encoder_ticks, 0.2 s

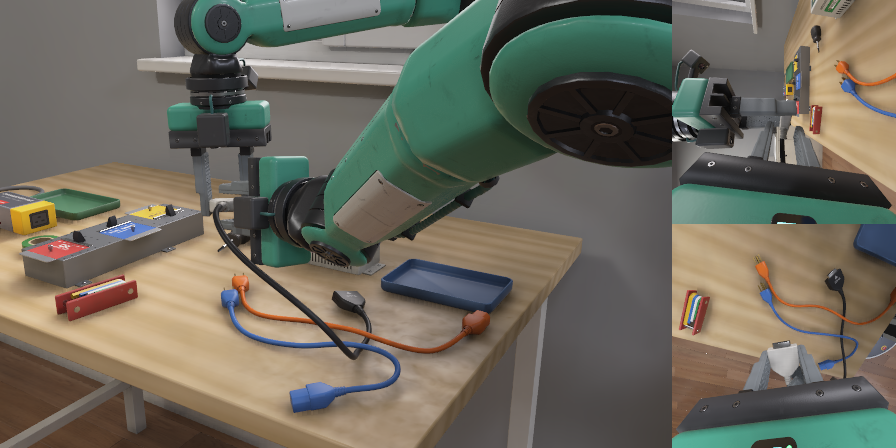R joints 118 49 -124 80 112 -83 121, 658 -405 172, -3 3 -100, -99 12 4, 39. L joints 105 -18 -124 72 -7 -31 -143, 649 -370 179, 59 -79 -17, 0 21 -98, 30. Torso joints 550. Camera 572 367 392, -6 -95 -30, -100 6 0
3390,2607,643,2961,3319,1104,3424,39,3238,1845,643,2868,1966,1698,422,30,550

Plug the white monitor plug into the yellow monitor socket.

3378,2639,650,2989,3282,1103,3475,0,3286,1895,648,2988,1980,1645,419,30,551
